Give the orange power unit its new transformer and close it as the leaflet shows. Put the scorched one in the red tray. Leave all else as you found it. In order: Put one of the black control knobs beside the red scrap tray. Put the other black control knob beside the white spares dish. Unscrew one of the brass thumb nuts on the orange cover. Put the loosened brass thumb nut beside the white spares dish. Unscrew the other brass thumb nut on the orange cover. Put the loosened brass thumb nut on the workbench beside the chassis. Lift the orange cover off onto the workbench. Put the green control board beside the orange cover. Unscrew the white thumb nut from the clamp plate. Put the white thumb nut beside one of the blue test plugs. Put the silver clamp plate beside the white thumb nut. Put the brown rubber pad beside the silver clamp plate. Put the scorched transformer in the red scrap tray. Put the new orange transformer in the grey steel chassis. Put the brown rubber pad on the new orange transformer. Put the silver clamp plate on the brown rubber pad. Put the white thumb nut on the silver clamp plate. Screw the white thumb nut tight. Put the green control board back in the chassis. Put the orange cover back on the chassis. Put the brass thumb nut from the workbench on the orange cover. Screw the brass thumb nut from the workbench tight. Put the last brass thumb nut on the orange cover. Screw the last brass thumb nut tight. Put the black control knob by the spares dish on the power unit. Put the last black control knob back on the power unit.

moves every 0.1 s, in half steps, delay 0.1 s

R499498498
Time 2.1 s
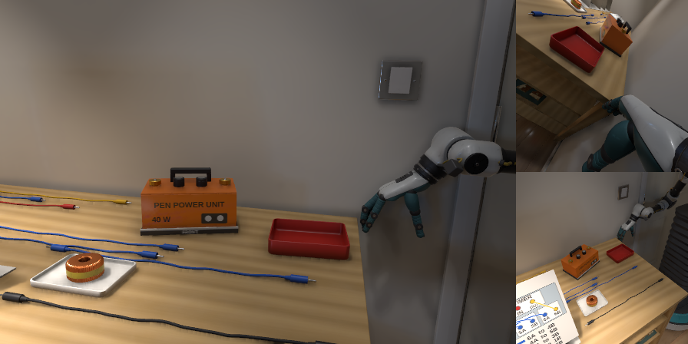C514 R577583459500600500403500524096t515488623i521606624m504606625r487607622l472604602e679536438

R498490495
R496480486
R490462478
R484446468500502500500
R473428464500504500500
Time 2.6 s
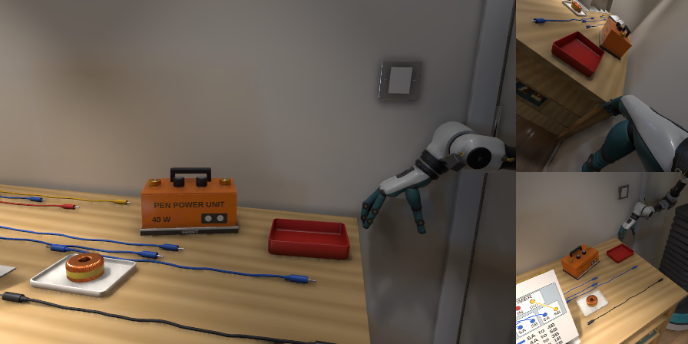C514 R576579457500600500403500524096t515488623i521606624m504606625r487607622l472604602e678537437

R464416463500508500500
R449406468500510500500
R436402474499512498500
R422398482499514498500
R410398489502516499500
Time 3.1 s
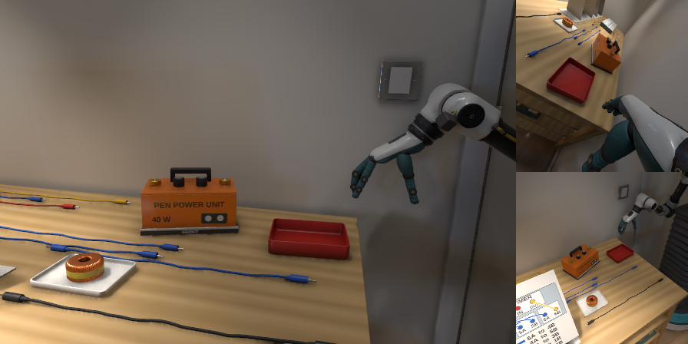C514 R565558449500600500405500532096t515488623i521606624m504606625r487607622l472604602e660546427

R403400497502516499500
R400406502500516500500
R397408510500516500500
R394414516500516500500
R394422523502514499500
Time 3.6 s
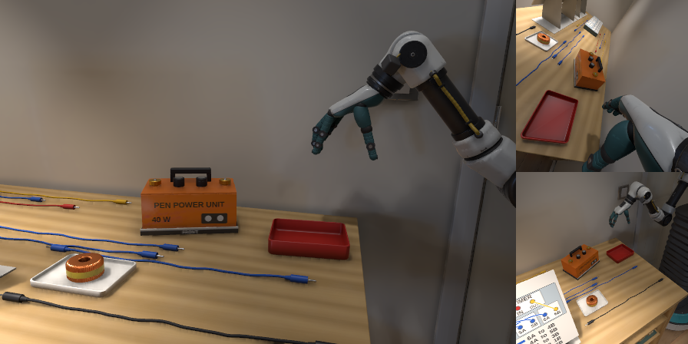C514 R541535450500600499410500544096t515488623i521606624m504606625r487607622l472604602e618543416

R396430526502512499500
R412446523501508502500
R438464518501506502500
R467482510
hold
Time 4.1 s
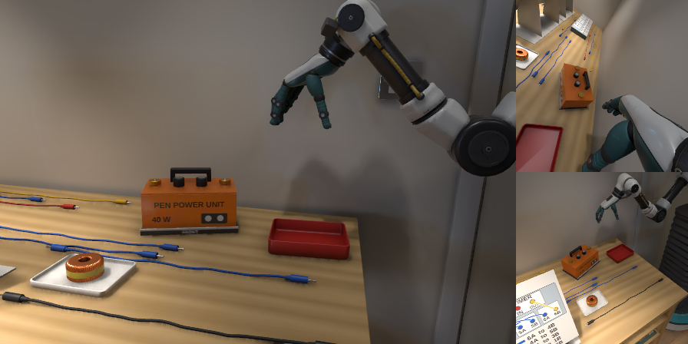C514 R520523456501600499414501551096t515488623i521606624m504606625r487607622l472604602e594527417

hold
hold
hold
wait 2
R501494497
R502494495
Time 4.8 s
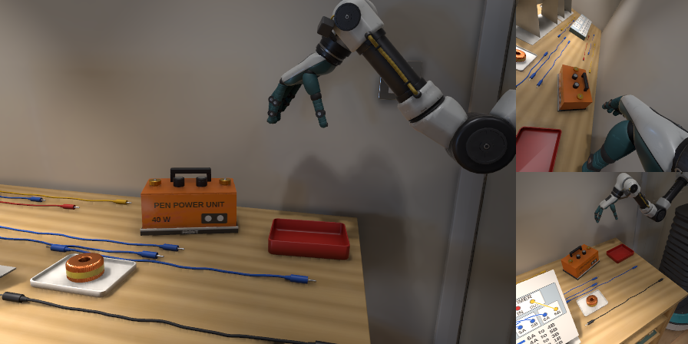C514 R519523456500600500414500551096t515488623i521606624m504606625r487607622l472604602e593526417

hold
hold
hold
B501500501
B504499510
B511498525
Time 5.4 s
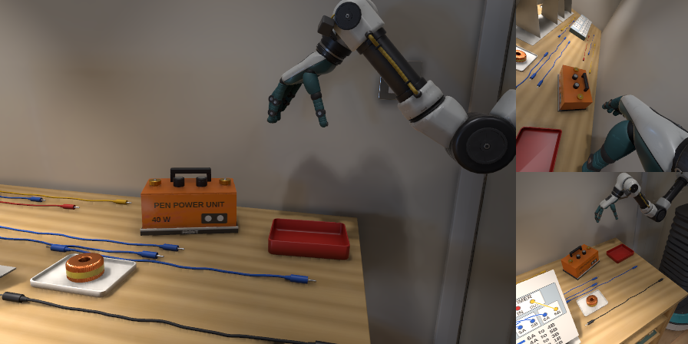C514 R519522456500600500414500551096t515488623i521606624m504606625r487607622l472604602e593526417

B518497542
B524497554
B528497564
B530497568
B530497567
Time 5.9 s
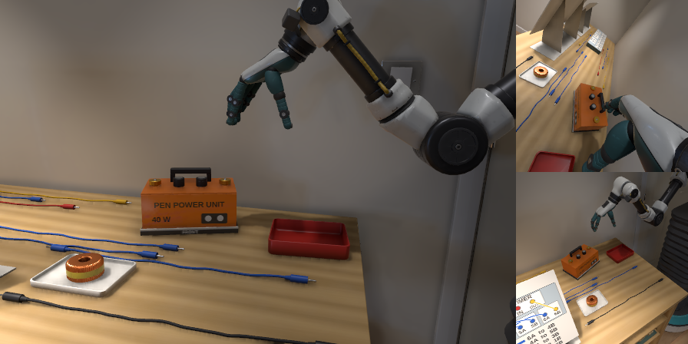C514 R495522438500600500407500537096t515488623i521606624m504606625r487607622l472604602e575526412

B527497562
B523497553
B517497540
B510498524
hold
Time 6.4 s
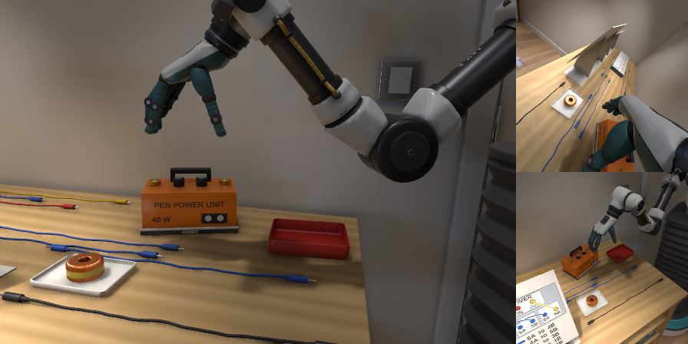C514 R468523409500600500401500516096t515488623i521606624m504606625r487607622l472604602e552526400

R506494500
hold
hold
hold
hold
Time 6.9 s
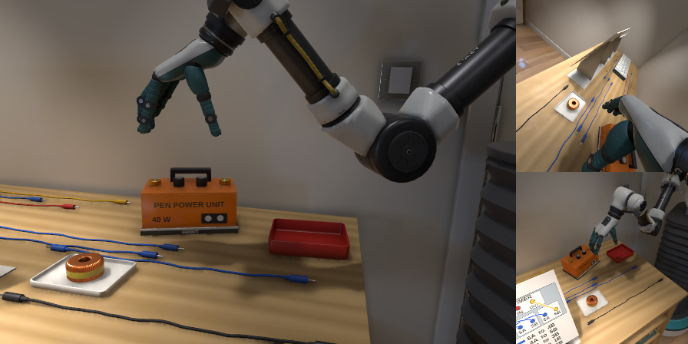C514 R468522407500600500401500515096t515488623i521606624m504606625r487607622l472604602e550526399

hold
hold
hold
hold
hold
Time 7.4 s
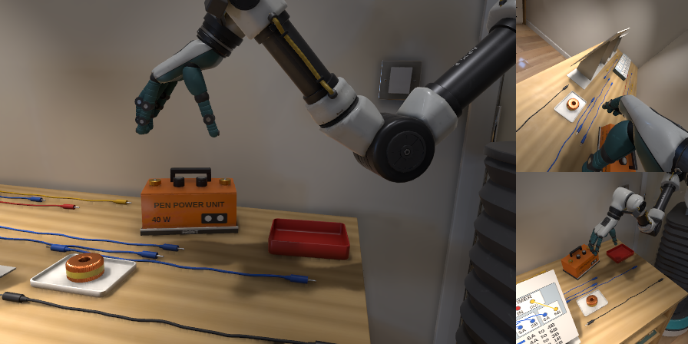C514 R467522407500600500401500515096t515488623i521606624m504606625r487607622l472604602e550526399

R502500498
R502512498e498516502
R502530498e498534502
R502548498e498552502
R502554498500500500500e498556502
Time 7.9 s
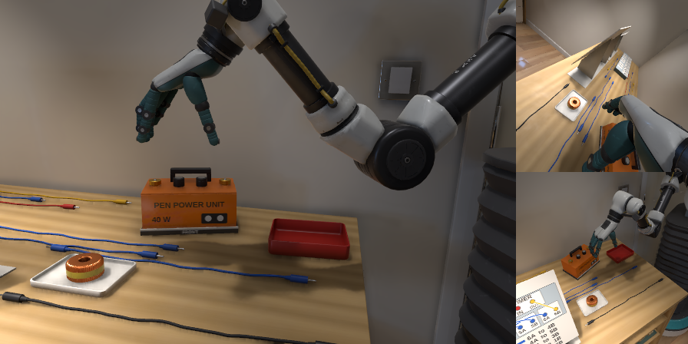C514 R467527407500600500401500515096t515488623i521606624m504606625r487607622l472604602e551529399

R502552498e498556502
R502544498e496552502
R504530498e490546502
R504514498e486534502
hold
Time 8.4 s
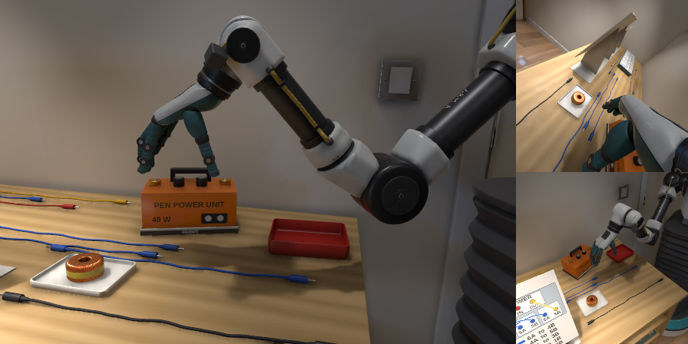C514 R467539407500600500401500515096t515488623i521606624m504606625r487607622l472604602e550542399

hold
hold
hold
hold
hold
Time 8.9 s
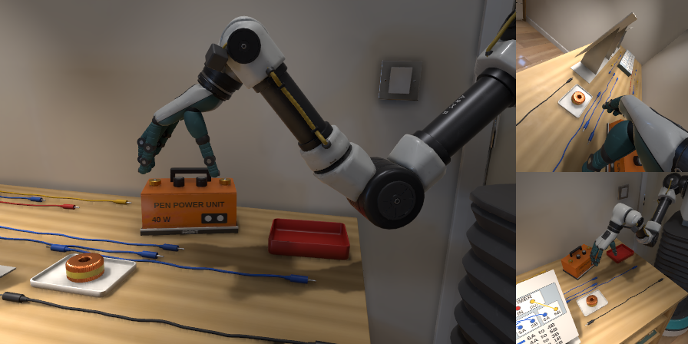C514 R467539407500600500401500515096t515488623i521606624m504606625r487607622l472604602e549544399

Rr500498500
Ri501500500m501500500r500475500l501490505
Ri502500500m502500500r501445484l504460505
Ri502500500r502442458l507438483
Rr502464447l506450456
Rr501489464l503478457
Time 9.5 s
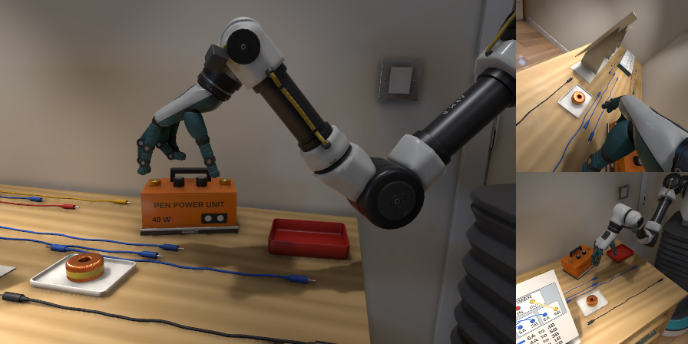C514 R467539407500600500401500515096t515488623i523605624m506606625r489544591l478548597e549544399

Rr501499486l500499478
Rr500501497l500500494
R502496502t500506501i500491501m500493500r500500498l500500496
R500496512t500512501i500485501m500488500r500500499
R497496528500502500500t500514501i501487500m500488500
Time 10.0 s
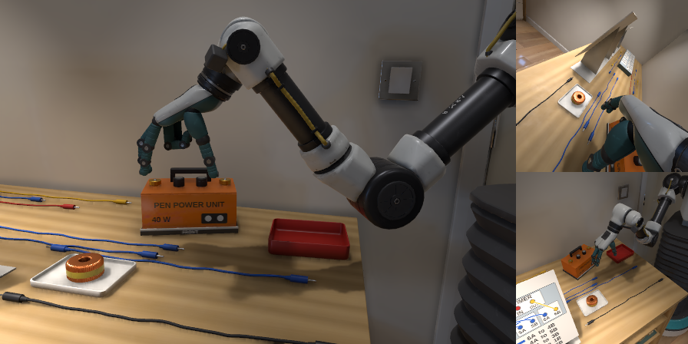C514 R467539407500600500401500515094t515492624i523599625m506602625r490540566l478538561e549544399

R489496556500504500500t500513500i501489500m500488500
R484496584500506502500t500513500i500488500m500488500
R481496607500506502500t500513500i500487500m500488500
R481498615500506500500t500512500i500488500m500488500
R481496617500508500500t500510500i500495500m500488500
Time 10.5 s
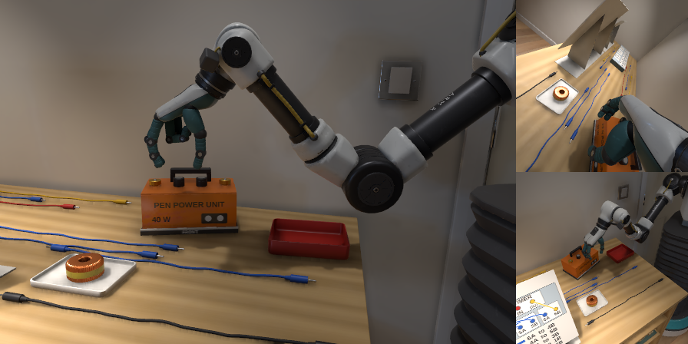C514 R463539425500600500402500519052t515513624i524578625m506582625r490540566l478539560e547542415

R481496615500508502500t500508500i500495500m500495500
R481506607502508502500t500502500i500496500m500495500
R484518590t500503500
R491524558500504500500t500503499m500497499l501501499
R497522528t501511498i499495499m500494498r500500498l501501498
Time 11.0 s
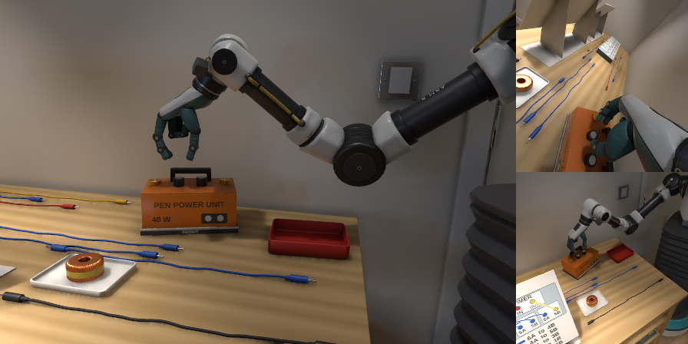C514 R458541451501600500403500524034t515522624i524571625m506571625r490540566l478539560e548536436

R500514506500502502500t500504499i500497499m500497499r500500499l500500499
Rt501509498i499495499m500495499r500500498l500500498
Rt499495501i500503500m501503501r500500501l500500501
Ri500504501
hold
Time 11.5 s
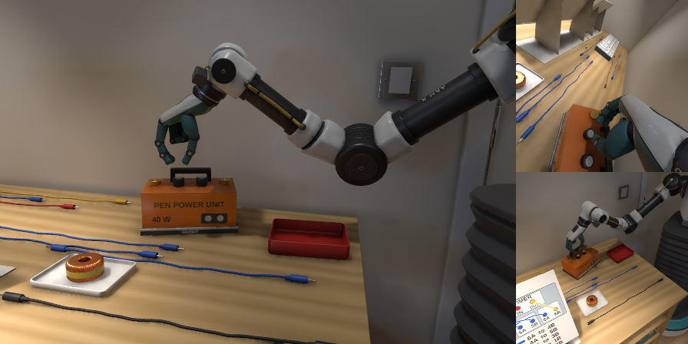C514 R458544453500600500403500525025t515528623i523568625m506568624r490540565l479539559e550536438

hold
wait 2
R504514496
R504534496
R502544498
R502538498
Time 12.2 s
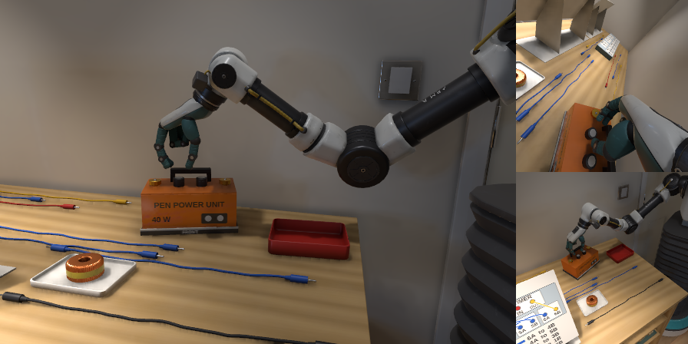C514 R458548453500600500403500525032t515524624i523570625m507570625r490540566l479539559e551538438

R502530498
R502522498
R502512500
hold
hold
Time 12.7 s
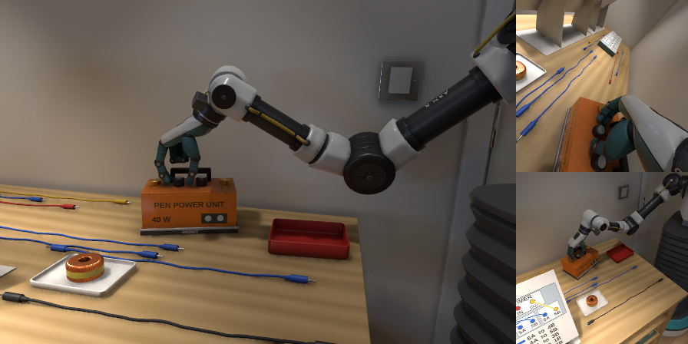C514 R458555453500600500403500525032t515524624i523570625m507570625r490540566l479539559e553540438

hold
hold
hold
R504494498
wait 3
Rt500506500i500494500m500495500
Rt500512500i500488500m500489500
Ri500488500m500489500
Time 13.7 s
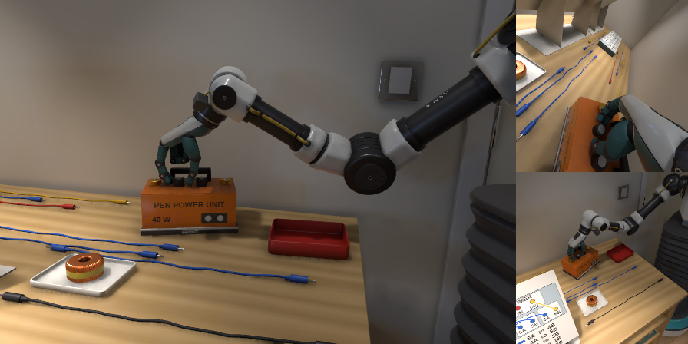C514 R458555453500600500403500525029t515525624i523569625m507569625r490540566l479539559e554541438

Rt501502499i500498499m499499499
R502496498t501510496i499497497m499497497r500500498l500500498
Rt502519493i498493496m499493496r500500497l501500497
R502494498502500500500t502521493i498491497m500492497r500500497
Ri499490497m500492497r500500497l501501497
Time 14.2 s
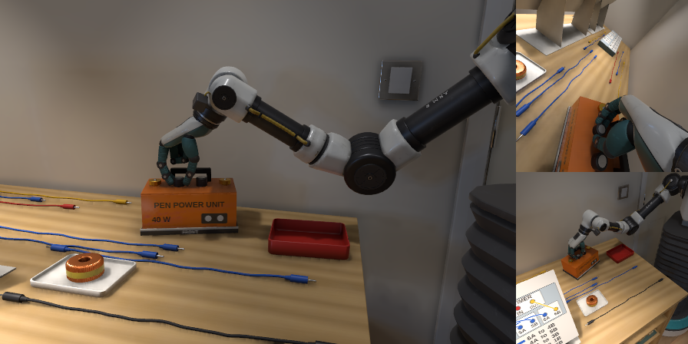C514 R458555453500600500403500525017t515531624i523563625m506563624r490540564l479539558e554541438

Rt502520493m500491497r500500497
Rr500500497l500500498
Rr500500497l500500498
hold
R502490498r500501497l500501498
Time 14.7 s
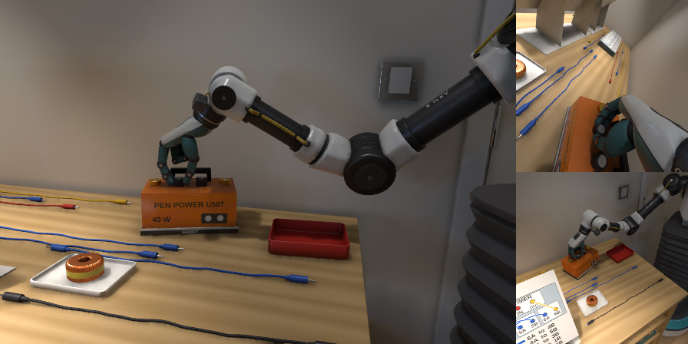C514 R458555453500600500403500525016t515531624i524562625m506563625r490540560l479540554e553541438

R502480498
R502470498
R502462498r500501499l500501499
R504472498
hold
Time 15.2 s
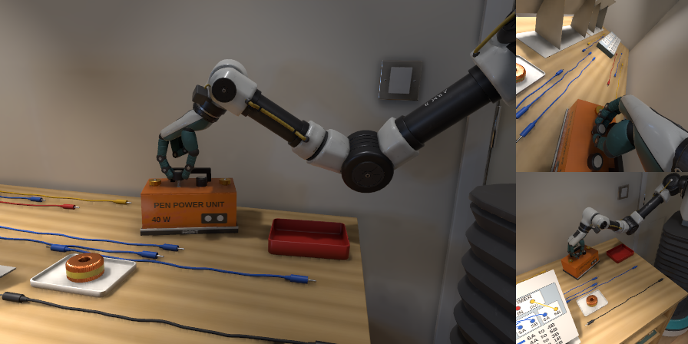C514 R458551453500600501403500525016t515532624i524562625m506563625r490541557l478541552e552539438

Rr499501499
hold
hold
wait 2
R502482498t501517495i498492498m500492497r500501500
R504464496500498500500t501515495i498493498m500494497
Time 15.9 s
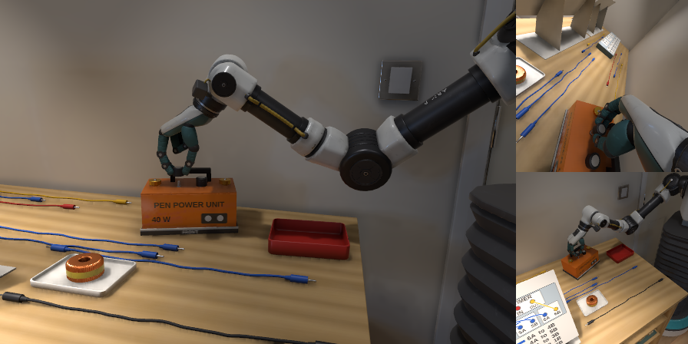C514 R458550453500600501403500525016t515532624i524562625m506563625r490542556l478542551e552539438

R516432486500494500500t501513496i498494498
R535416471500490500500t501512496
R563428450500488500500t501511497i499494499m500495498
R586460430500488500500i499495499
R600486420500488500500t501510497
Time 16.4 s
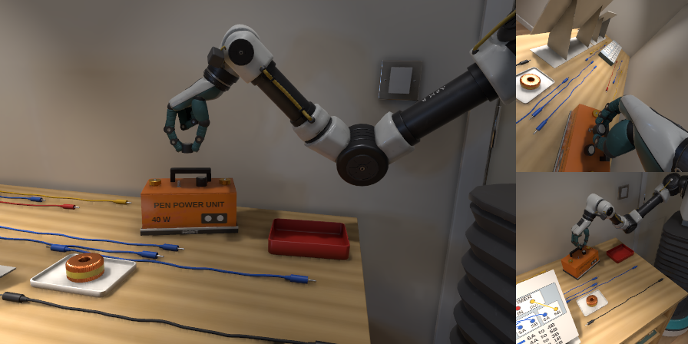C514 R466535447500600501402500519017t515531624i523563625m507564624r490543556l478542551e551537440

R604500415498486498500
R590532426498486498500
R573570438498486498500m500496499
R549604459498488498500
R529618475500488498500t501509498
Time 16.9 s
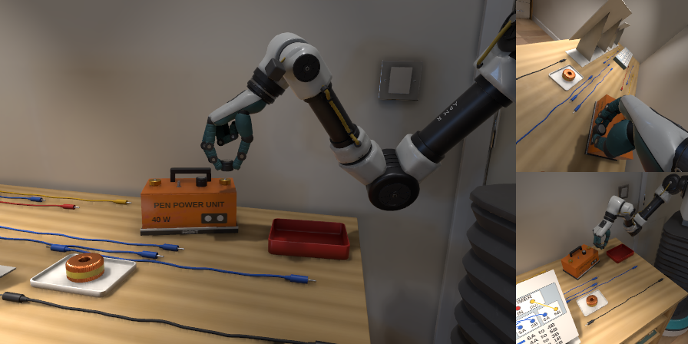C514 R487543430499600500400499508017t515531624i523563625m507564625r490543556l478542551e565549439

R516620488500488498500
R510610492500490500500
R506588496500492500500
R504566496
R502548498500498500500
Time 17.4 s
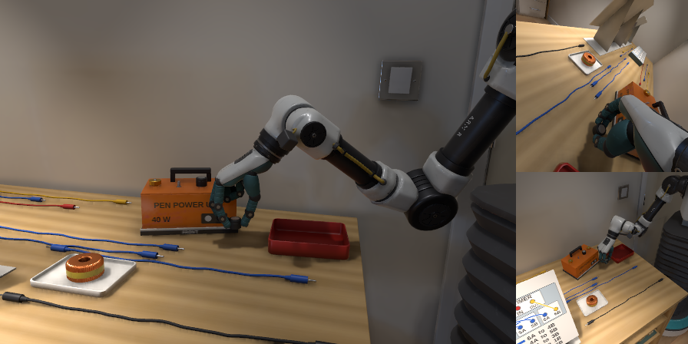C514 R490570428500600500400500500017t515531624i523563625m507564625r490543556l478542551e583558437

R502536498
R500528498
R502522498
R502512498500500502500
hold
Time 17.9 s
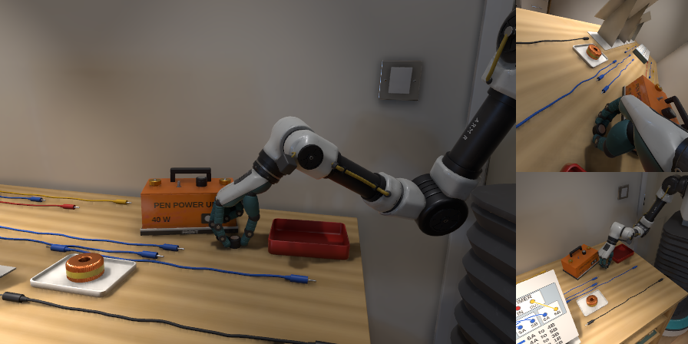C514 R490578428500600500400500499017t515531624i523563625m507564625r490543556l478542551e587560435

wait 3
Rt500507498i500497499m500497499
Rt500502500i500499500m500499500
Rt500499500i500501500m500501500
Rt500497500i500503500m500503500
Rt500495500i500505500m500505500
Rt500494500i500507500m500507500r500498503l501498502
Rt501495500i500505500m500504500r500497504l500499503
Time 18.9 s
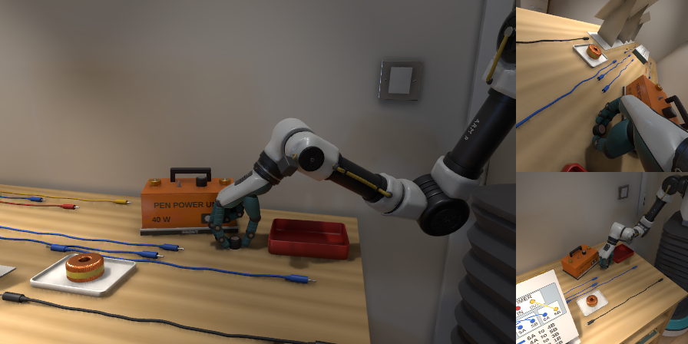C514 R490578428500600500400500499024t514528624i524566625m507567625r490543556l478542551e588560435

Rt501496500i500502500m500501500r500498506l500498506
Rt501497500
Rt500499500l500500503
Rr500500502l501500502
Rt500501500r500500502
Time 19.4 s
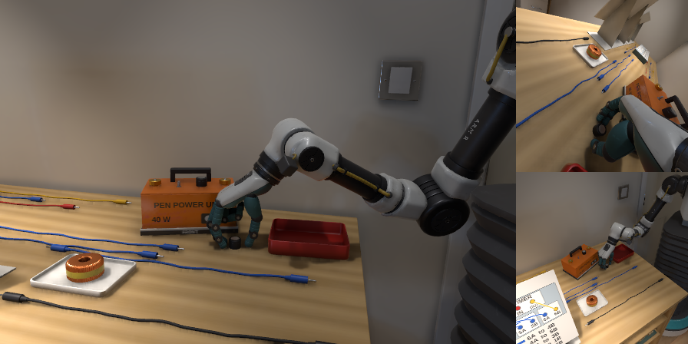C514 R490578428500600500400500499033t515522624i524570625m507570625r490540564l478539558e588560435

Rr500500502
Rr500500502l500500501
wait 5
R500498498
hold
hold
hold
R500484498
R500468498
R500446500500502500500
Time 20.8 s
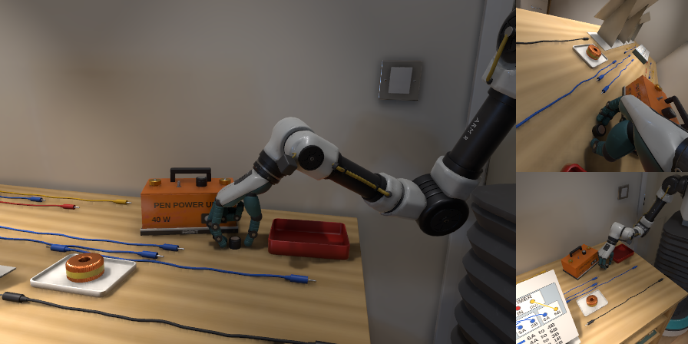C514 R489577428500600500400500499032t515523624i524570625m507570625r490540566l478539560e587560435

R496430506500504500500
R485410522500512500500
R471394541500518500500
R455392561500522500500
R444402575500522500500
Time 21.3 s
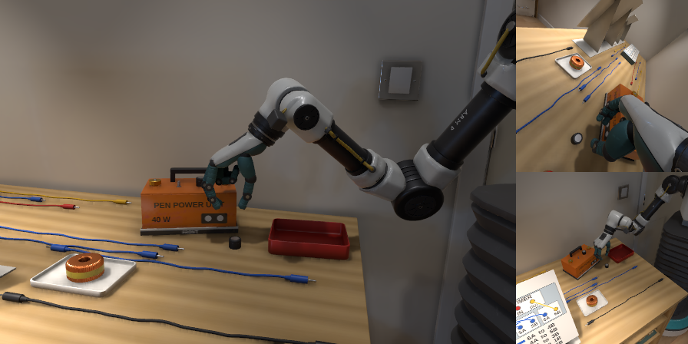C514 R485558433499600500400499508032t515523624i524570625m507570625r490540566l478539560e578554441

R436426588500522500500
R436448588500520500500
R450470571500516500500
R465484547502510500500
R485494522
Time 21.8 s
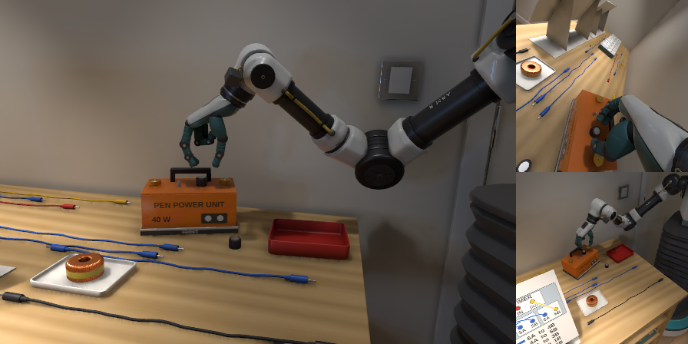C514 R471544453500600499403501524032t515523624i524570625m507570625r490540566l478539560e562541449

R496498506502502502500
hold
hold
R502496498
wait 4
R502514498
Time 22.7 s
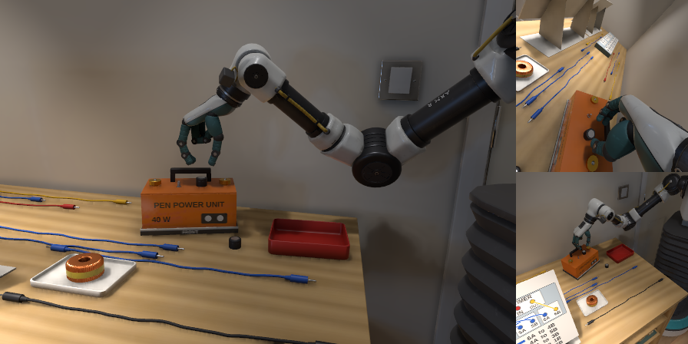C514 R469544455500600500403500525032t515523624i524570625m507570625r490540566l478539560e560540448

R502534498
R502544498
R502538498
R502528498
R504522498
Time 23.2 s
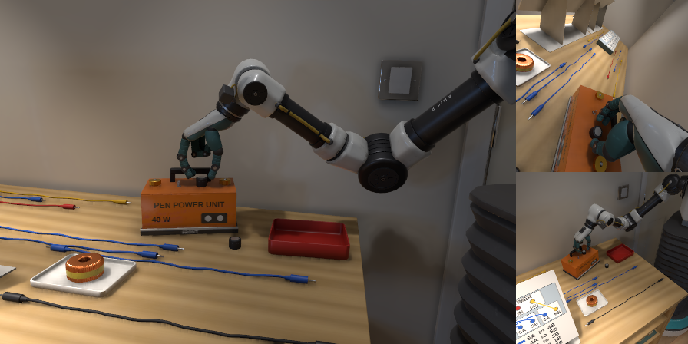C514 R469552455500600500403500525032t515523624i524570625m507570625r490540566l478539560e563542448

R502512498
hold
hold
hold
Rt500505500i500494500m500495500
Rt500511500i500488500m500489500
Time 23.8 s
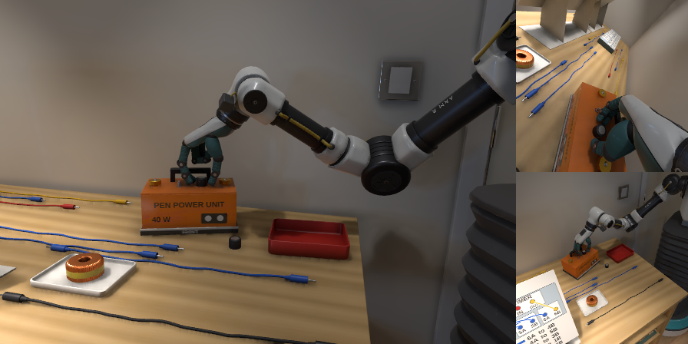C514 R469555455500600500403500525032t515523624i524570625m507570625r490540566l478539560e565544447

Rt500511500i500488500m500488500
Rt500506500i500494500m500495500
Rt500504499i499498499
Rt501513495i499495497m499494496r500500498l501500498
Rt502521492i498491496m499490495r500500497
Rt502522492i498490496m499489495r500500497l501500497
